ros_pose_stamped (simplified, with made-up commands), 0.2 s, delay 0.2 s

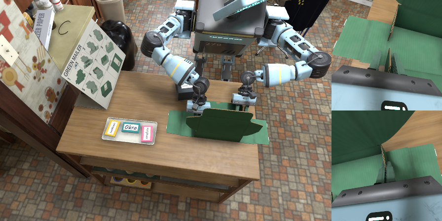R 643 -108 902, 55 1 -84, 2 -100 0, 2. L 562 118 889, 71 1 -70, 1 -100 0, 30. Base. Camera 1161 -164 1879, -51 -9 -86, -16 99 -2
right_pose: {position: {x: 0.6433, y: -0.1077, z: 0.9025}, orientation: {x: -0.959, y: -0.008, z: -0.285, w: 0.002}}
right_gripper: {position: 0.0021}
left_pose: {position: {x: 0.5620, y: 0.1184, z: 0.8888}, orientation: {x: -0.923, y: -0.006, z: -0.385, w: 0.004}}
left_gripper: {position: 0.0301}
base: {forward: 0.0000, left: 0.0000, turn_left: 0.000}

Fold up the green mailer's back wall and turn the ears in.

right_pose: {position: {x: 0.6418, y: -0.1080, z: 0.8926}, orientation: {x: -0.961, y: -0.010, z: -0.278, w: 0.001}}
right_gripper: {position: 0.0001}
left_pose: {position: {x: 0.6022, y: 0.1178, z: 0.8867}, orientation: {x: -0.925, y: -0.005, z: -0.380, w: 0.000}}
base: {forward: -0.0002, left: 0.0000, turn_left: 0.000}
